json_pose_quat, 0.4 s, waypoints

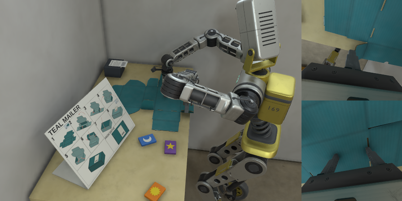R 513 -109 15, 1 0 -100, 32 -95 0, 83. L 321 66 63, -1 2 -100, 32 -95 -2, 0. Base. Camera 23 1106 960, 35 -71 -62, -90 -44 0
{"right": {"position": [0.513, -0.109, 0.015], "rotation": [0.000, -0.987, -0.163, -0.004], "gripper": 0.083}, "left": {"position": [0.321, 0.066, 0.063], "rotation": [0.012, -0.986, -0.164, 0.002], "gripper": 0.000}, "base": [0.000, 0.000, 0.000]}

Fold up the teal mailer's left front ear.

{"right": {"position": [0.512, -0.109, -0.002], "rotation": [-0.002, -0.987, -0.162, -0.001], "gripper": 0.084}, "left": {"position": [0.346, 0.005, 0.051], "rotation": [-0.059, -0.985, -0.164, -0.009]}}
